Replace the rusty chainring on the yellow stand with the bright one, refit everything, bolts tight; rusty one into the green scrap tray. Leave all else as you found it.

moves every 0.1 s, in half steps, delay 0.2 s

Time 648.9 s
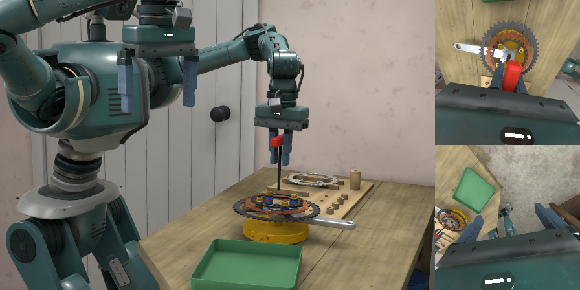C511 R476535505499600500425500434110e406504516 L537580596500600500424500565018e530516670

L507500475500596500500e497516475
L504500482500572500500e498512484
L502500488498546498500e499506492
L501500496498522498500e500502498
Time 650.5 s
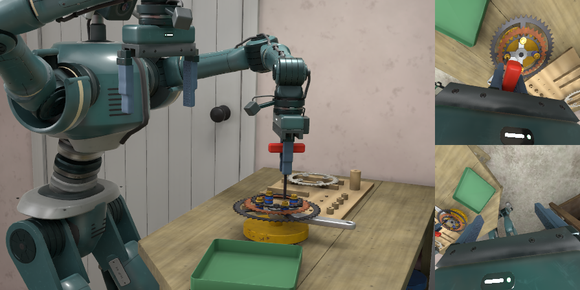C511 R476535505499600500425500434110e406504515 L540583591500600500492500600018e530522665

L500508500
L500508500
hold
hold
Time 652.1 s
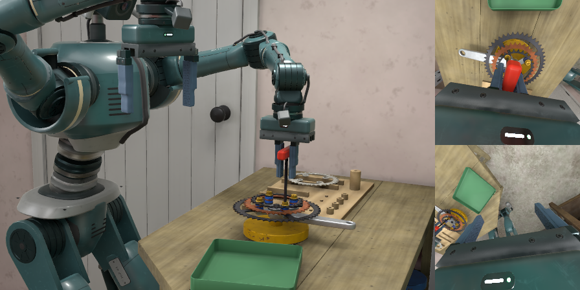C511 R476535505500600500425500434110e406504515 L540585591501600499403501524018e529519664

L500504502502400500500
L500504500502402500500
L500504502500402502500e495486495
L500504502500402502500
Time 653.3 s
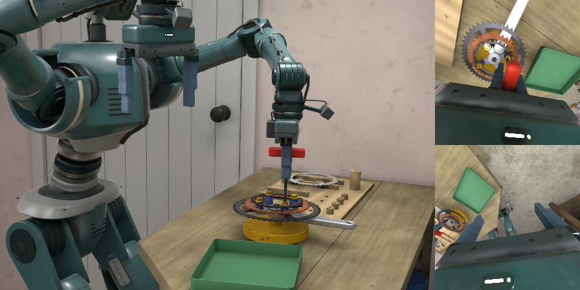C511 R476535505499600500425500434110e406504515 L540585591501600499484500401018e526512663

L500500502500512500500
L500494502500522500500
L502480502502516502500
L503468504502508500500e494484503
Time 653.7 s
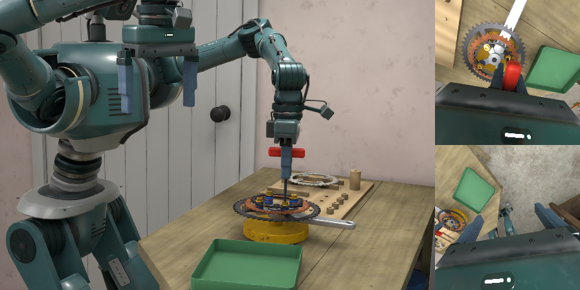C511 R476535505499600500425500434110e406504516 L540585591501600499476499403018e527512663

L510472517500510500500e498482516
L520484533500518500500
L535494555500528500500
L547496573500536500500
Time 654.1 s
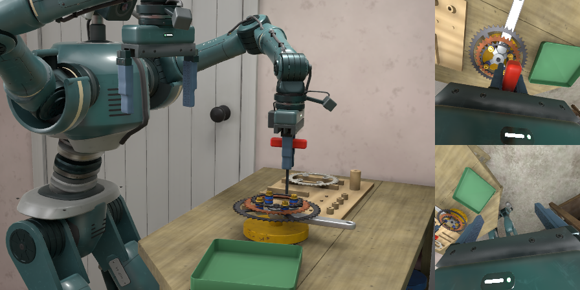C511 R476535505499600500425500434110e406504516 L541580594500600500469500405018e526510665

L551498584500542500500e516504577
L555498588500544500500e512506578
L557498590500546500500e508510576
L557498590502546500500e504514573
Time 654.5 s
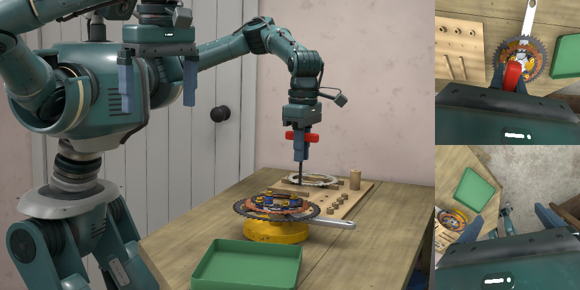C511 R476535505500600500425500434110e406504516 L553579613500600499440500420018e530511683

L557498590502546500500e501514569
L555498588500546500500e499516564
L555500588500546500500e496516560
L557500588500546500500e493514556
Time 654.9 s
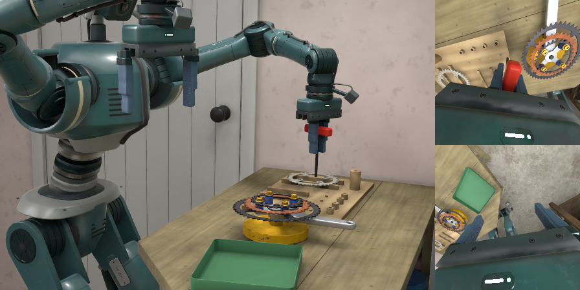C511 R476535505499600500425500434110e406504516 L564579631500600500419500442018e531513695

L557498590500546500500e494514548
L557498590500548498500e492514545
L557500590500548498500
L557500590502546500500
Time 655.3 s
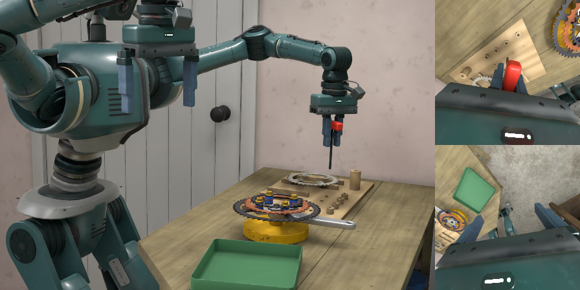C511 R476535505499600500425500434110e406504515 L578579653500600499402500478018e529518710

L557498588502546500500
L557498588500546498500e496510518
L555500588500546498500e498512512
L553504586500546498500e501514504
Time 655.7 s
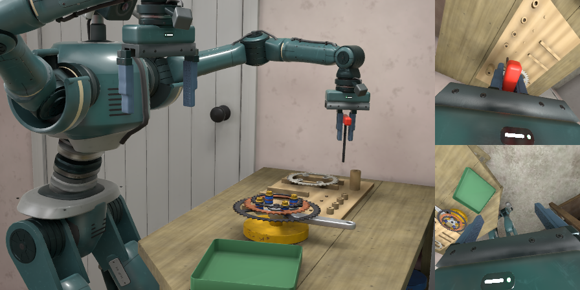C511 R476535505499600500425500434110e406504516 L588579671499600500400499508018e529521715

L547520573500538500500e503518496
L535532553500530500500e505520493
L520532529500518498500
L509526511
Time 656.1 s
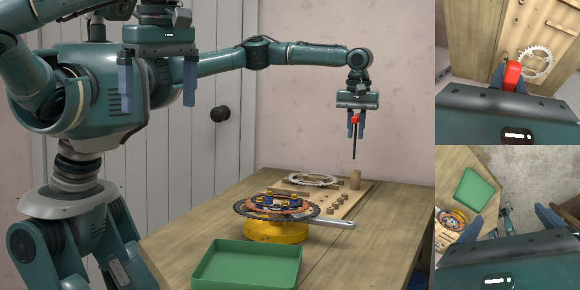C511 R476535505499600500425500434110e406504516 L599583690499600499408500540018e529526715

L502514502
hold
hold
hold
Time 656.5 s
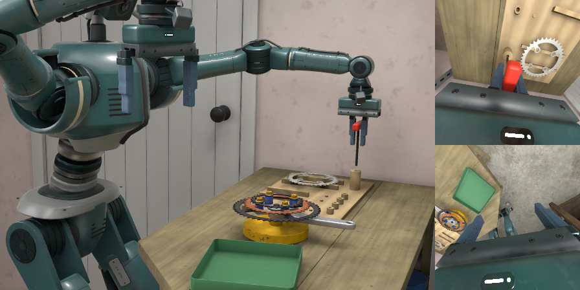C511 R476535505499600500425500434110e406504516 L601587691500600500410500543018e530527715

L500508500502500500500
L500516500
L498518498
L498514498
L500514500
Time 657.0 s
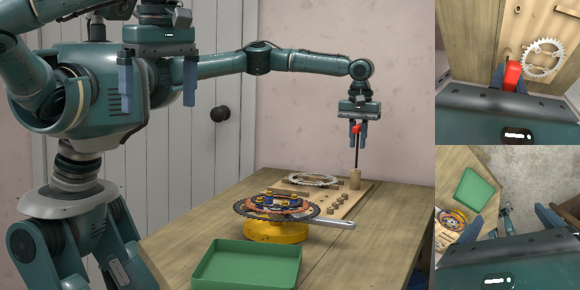C511 R476535505499600500425500434110e406504516 L600589691500600501410500543018e530528715

L500520500
L500532500
L500542500
L500544500
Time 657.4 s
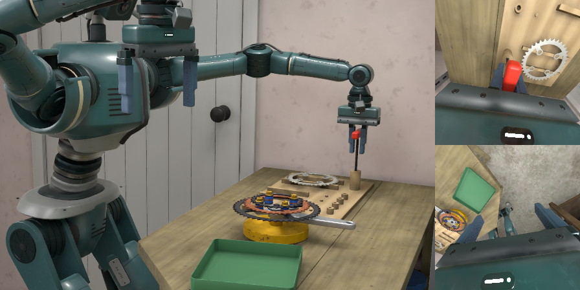C511 R476535505499600500425500434110e406504516 L600594691500600501410500543018e530531715

L500538500
L500526500
L500516500
L500508500
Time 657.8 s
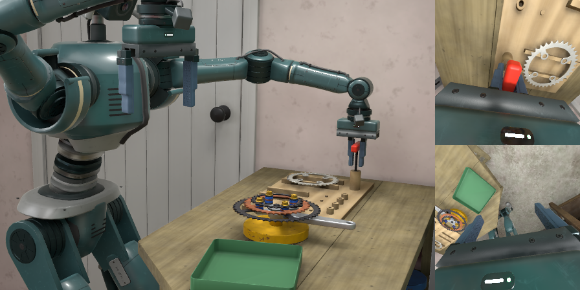C511 R476535505499600500425500434110e406504516 L600603691500600501410500543018e531534715

hold
hold
L500500500500500500518
hold
hold
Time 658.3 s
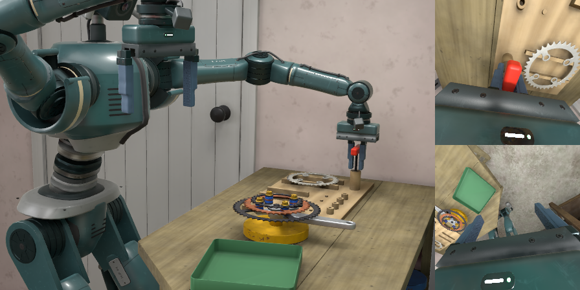C511 R476535505499600500425500434110e406504516 L600604691500600501410500543018e531535715

hold
hold
hold
hold
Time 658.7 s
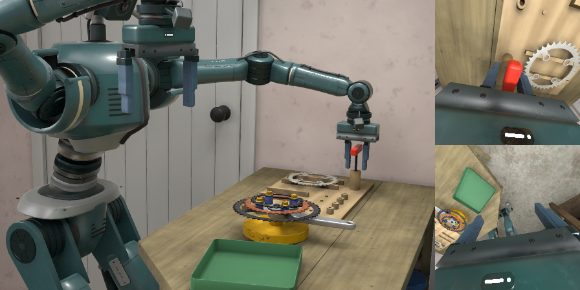C511 R476535505499600500425500434110e406504516 L600604691500600501410500543036e531535715

hold
L500488500
L500474500e500484500
L500450500e498474502
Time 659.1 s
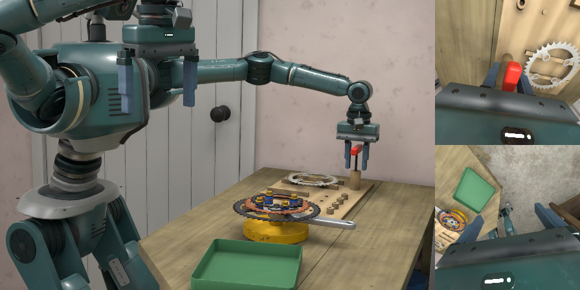C511 R476535505499600500425500434110e406504516 L600604691500600501410500543036e531535715

L500432500e496468501
L500426500
L497432496502504500500
L488454484502512500500
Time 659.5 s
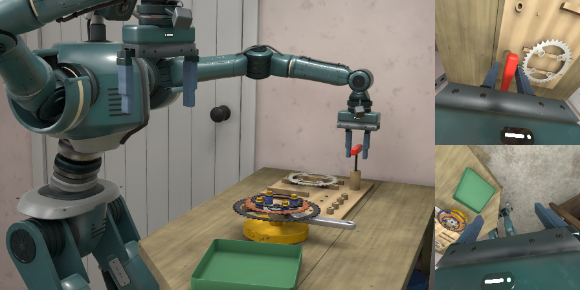C511 R476535505499600500425500434110e406504516 L600592691500600501410500543036e530528715

L478478467500524500500
L467494447500538500500
L455498429500550500500
L446500418500558502500e498488498
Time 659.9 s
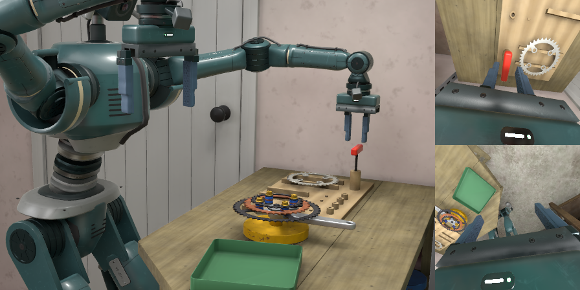C511 R476535505499600500425500434110e406504516 L597583686501600501416500554036e529525717

L443502414500562502500e501486490
L441506409500564500500e504490484
L443508410500564500487
L443510412500564502500
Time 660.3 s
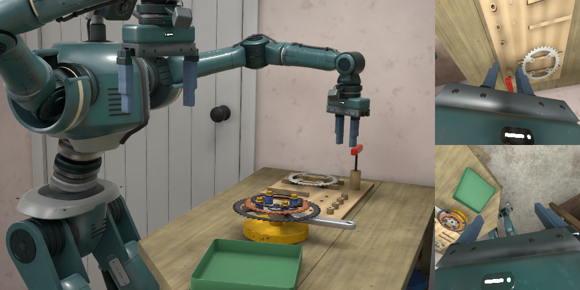C511 R476535505499600500425500434110e406504515 L585583667501600501448499586036e529523715

L443512412500564502500
L443514412500564502500e512498457
L443514412500562502500e510496453
L441514411498562502500e511498447
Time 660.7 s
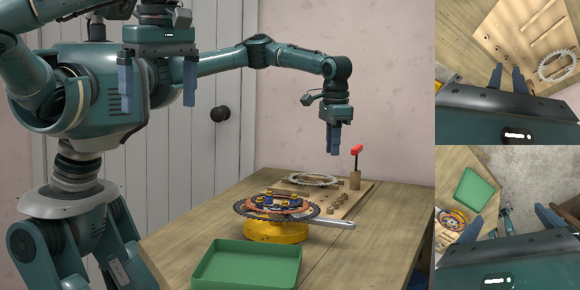C511 R476535505499600500425500434110e406504515 L575585650501600501489499599023e531523710

L441514409498564500500
L443514412500562500500
L445514412500562502500
L447514414498560502500e503506434
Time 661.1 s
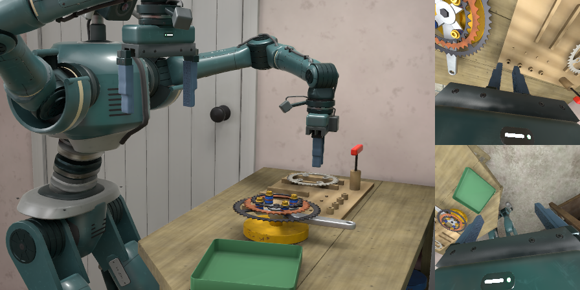C511 R476535505499600500425500434110e406504516 L560589627501600501543499590023e534523694

L448514422498556500500e499500435
L458514438498544500500
L472516456500532500500
L485520476500518500500
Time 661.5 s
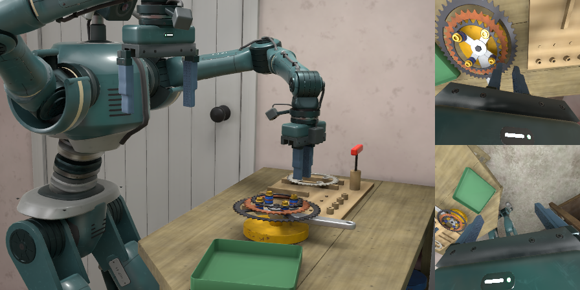C511 R476535505499600500425500434110e406504516 L550591611500600500575500567023e534524683

L495522491
L500514498
hold
L500500500
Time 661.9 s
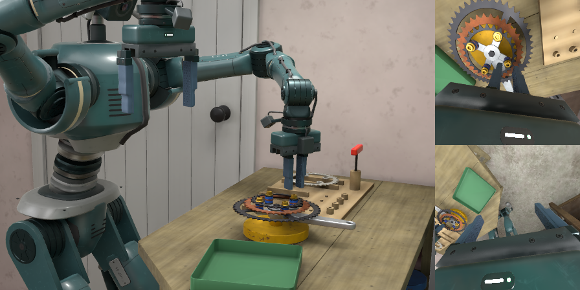C511 R476535505499600500425500434110e406504516 L546596605500600500584500554023e534527677

hold
L500502502500500500497
L500508502
L502516502
L502518500
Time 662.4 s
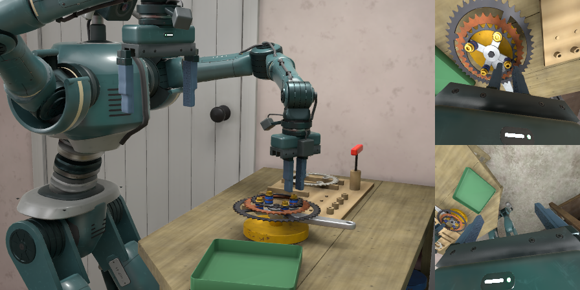C511 R476535505499600500425500434110e406504516 L546597605500600500584500554020e534528677

L500518500
hold
hold
hold
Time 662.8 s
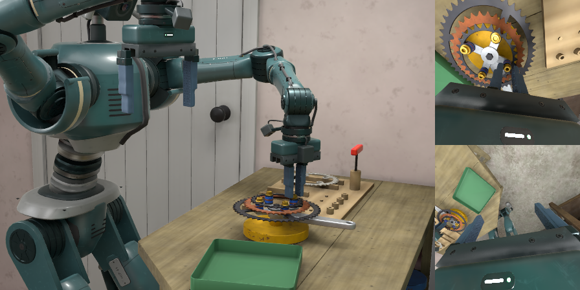C511 R476535505499600500425500434110e406504516 L546600605500600500584500554020e534530677

L500500500500500500480
hold
hold
hold
L500500500500492500500
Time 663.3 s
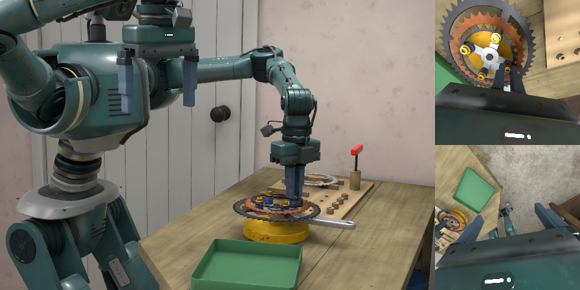C511 R476535505499600500425500434110e406504516 L546600605500600500584500554012e534530677

L500500500500476500500
L500500500500452500500e499490496
L500500500500422500500
L500500500500404500500
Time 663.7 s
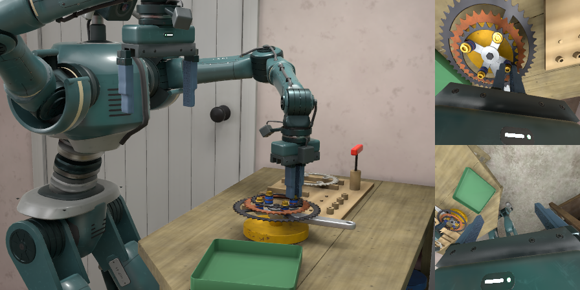C511 R476535505499600500425500434110e406504516 L546600605500600500576500565012e534529677

L502500500500396500500e498492498
L502500500500394500500
L502500500500392500500e498490498
L502500500500392500500
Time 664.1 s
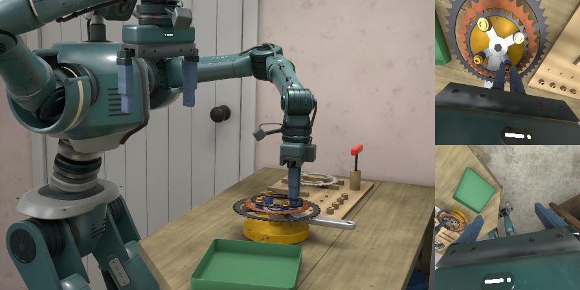C511 R476535505499600500425500434110e406504516 L546600605500600500524500597012e534528676

L502500500500392500500e497486496
L502500500500394500500
L502500502500394500500
L502500502500392500500e497484496
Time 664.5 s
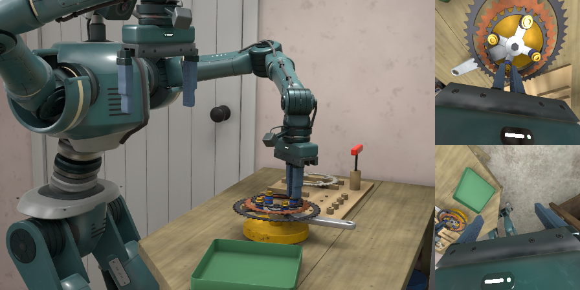C511 R476536505499600500425500434110e406504516 L546600605500600500437500578012e533525675

L502500502500392500500
L502500502502392500500
L500500502502394500500e495486493
L500500502502394500500
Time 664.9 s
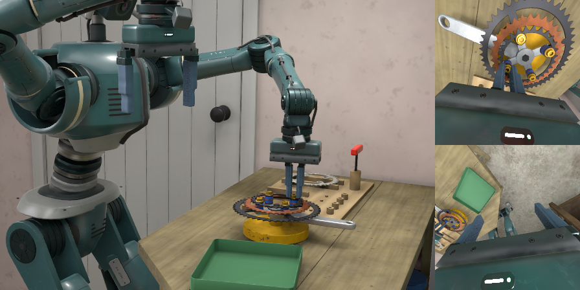C511 R476535505500600500425500434110e406504515 L546600604500600500400500508012e533522675

L500500502502392500500
L500500502500392500500e495482493
L500500502500392500500
L500500502502394500500
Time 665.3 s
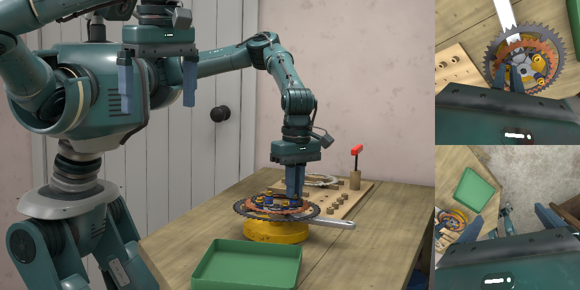C511 R476535505499600500425500434110e406504516 L546600604500600500426500433012e532519673

L500500502502394500500e491482489
L500500502500392500500
L500500502500392500500e500498502
L500500502502394500500
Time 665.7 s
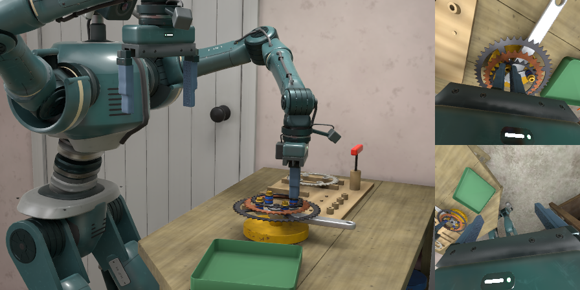C511 R476535505499600500425500434110e406504515 L546600604500600500487500401012e531516672

L500500502500394500500e500500498
L500500502500394500500
L500500502500396500500
L500500500500412500500
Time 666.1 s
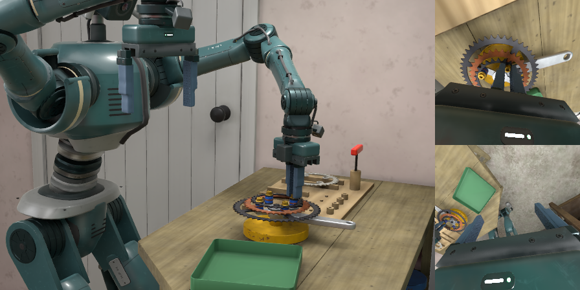C511 R476535505499600500425500434110e406504516 L546600605500600500563500423012e530515672

L500500500502438500500
L500500500502464500510
L500500500500486500508
hold
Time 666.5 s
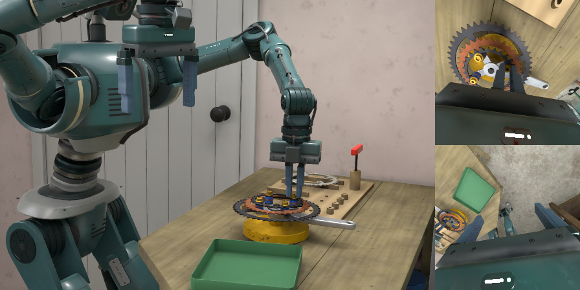C511 R476535505499600500425500434110e406504516 L546600605500600500598500479012e529514670

hold
L500500500500510500500
L500502500500524500500
L500502500500550500500
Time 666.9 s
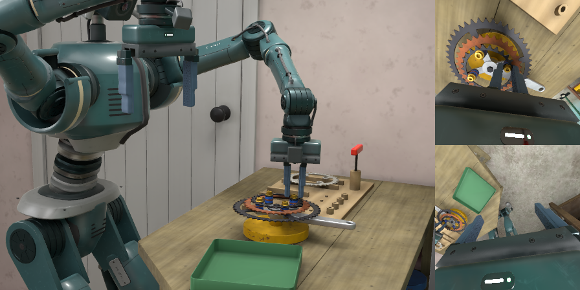C511 R476535505499600500425500434110e406504516 L546600605500600500598500482020e529514671

L500500500500578500500e505512505
L500498500500596500500
L500500500500604500500
L500500500500606500500e507518507
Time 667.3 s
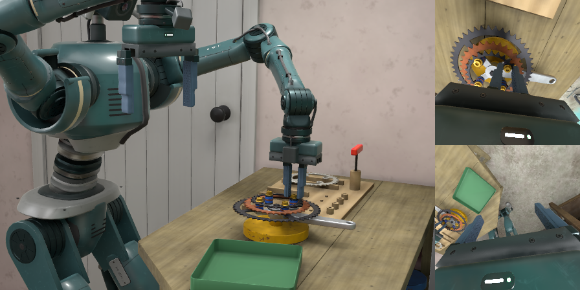C511 R476535505499600500425500434110e406504516 L546600605500600500580500440020e531516672

L500500500500606500500
L500500500500606500500e504510503
L500500500500608500500
L500500500500608500500
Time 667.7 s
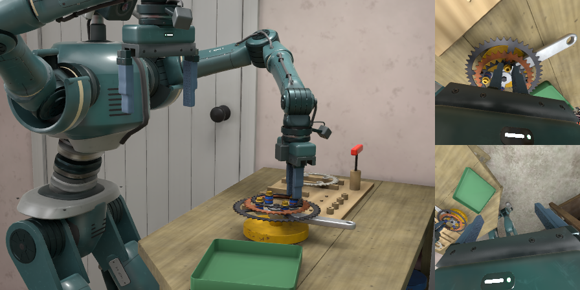C511 R476535505499600500425500434110e406504516 L546600605500600500513500401020e532520674

L500500500500608500500e504512503
L500500500500606500500
L500500500500606500500
L500500500500608500500e504514503
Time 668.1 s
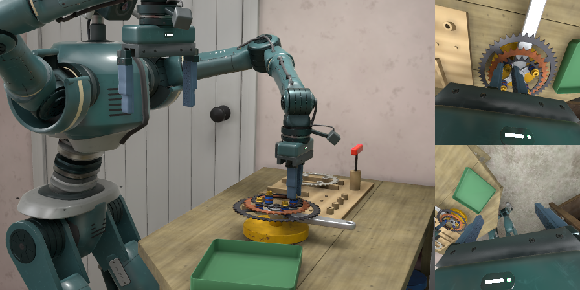C511 R476535505499600500425500434110e406504516 L546600605500600500444500417020e533522675

L500500500500608500500
L500500500500606500500e502508502
L500500500500606500500
L500500500500606500500
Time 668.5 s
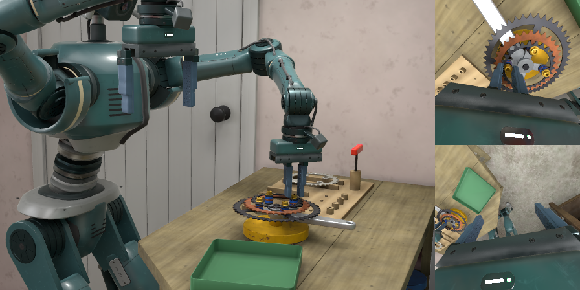C511 R476535505499600500425500434110e406504516 L546600605500600500400500493020e534526676

L500500500500608500500e502508502
L500500500500608500500
L500500498500606500500e500504500
L500500500500606500500
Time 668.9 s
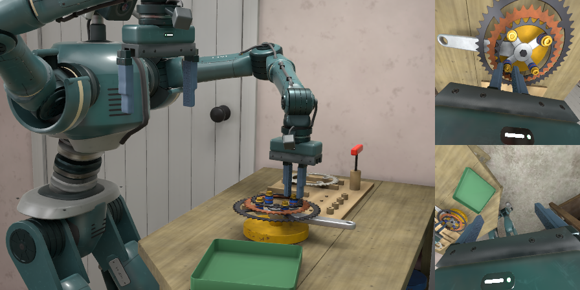C511 R476535505499600500425500433110e406504516 L546600605500600500427500568020e534528676

L500500500500608500500
L500500500500608500500e501508504
L500500500498606500500
L500500500500606500500e500502502
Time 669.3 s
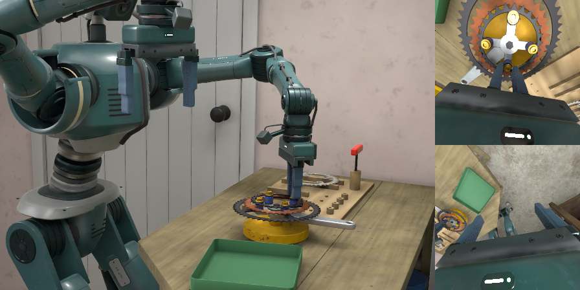C511 R476535505499600500425500434110e406504516 L546600605500600500499500600020e534530677

Re499494504 L500502500500604500500
L500500498500588500500
L500500502500560500500
L500500500500534500500
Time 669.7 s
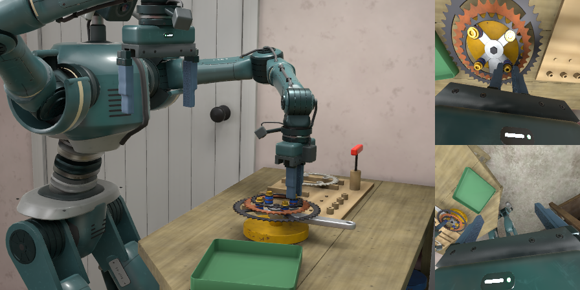C511 R476535505499600500425500434110e406503516 L546600605500600500570500572020e535531677

L500500500500514500500
hold
L500500500
hold
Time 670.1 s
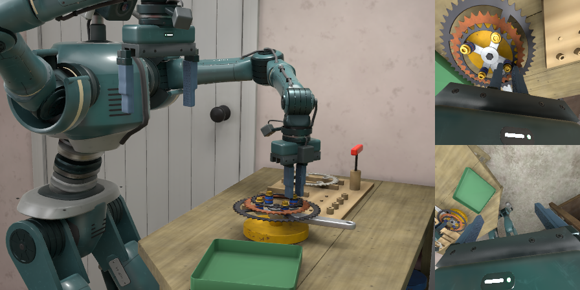C511 R476535505499600500425500434110e406503516 L546600605500600500584500554020e535531677

L500500500500504500500
L500500500500510500500
L500500500500512500500
L500500500500512500500
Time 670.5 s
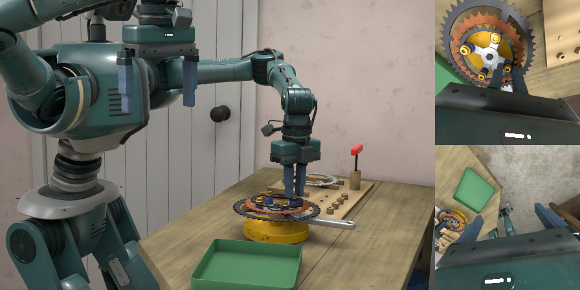C511 R476535505499600500425500434110e406503516 L546600605500600500585500552020e535531677

L500500500500510500500
hold
hold
L500500500500500500480
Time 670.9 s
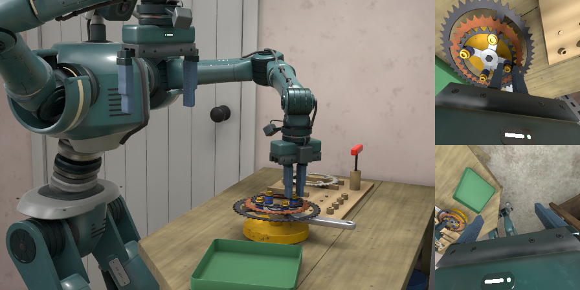C511 R476535505499600500425500434110e406503516 L546600605500600500589500545020e535532677

hold
hold
hold
L500500500500498500500
L500500500500484500500
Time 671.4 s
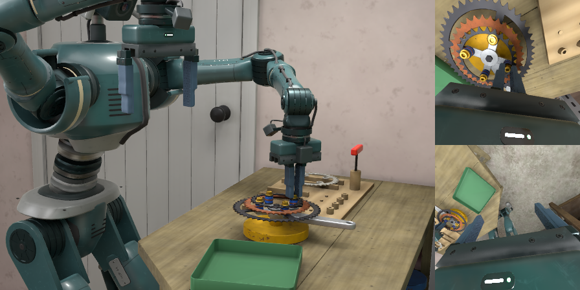C511 R476535505499600500425500434110e406503516 L546600605500600500589500545012e535532677

L500500500500464500500
L502500500500436500500e498490498
L502500500500412500500
L502500500500398500500
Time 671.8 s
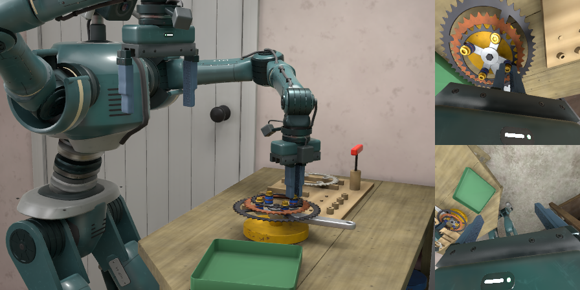C511 R476535505499600500425500434110e406503516 L546600605500600500579500562012e535531677

L502500500500394500500e500494502
L502500500500392500500
L502500500500392500500e498488498
L502500500500392500500
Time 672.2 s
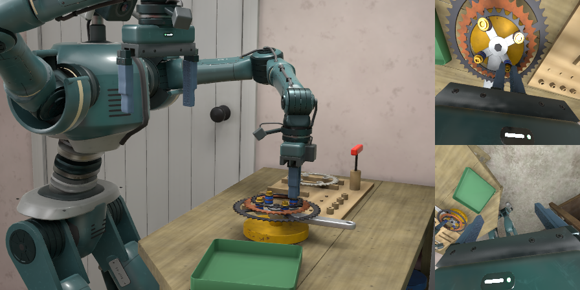C511 R476535505500600500425500433110e406503516 L546600605500600500524500597012e535530677

L502500500500392498500
L502500500500392498500e498490500
L502500500500392500500
L502500500500392500500e497484496
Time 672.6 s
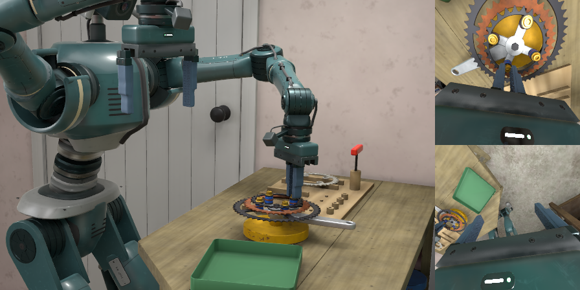C511 R476535505499600500425500434110e406503516 L546600605500600500445500584012e534529677

L502500500500392500500
L502500500500392500500
L502500502500392500500
L502500502500392500500e497484496
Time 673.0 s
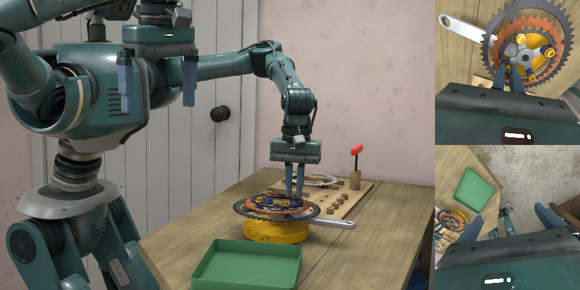C511 R476535505499600500425500434110e406503516 L546600605500600500400500507012e534526676

L500500502502392500500
L500500502502392500500
L500500502500394500500e497486496
L500500502500394500500
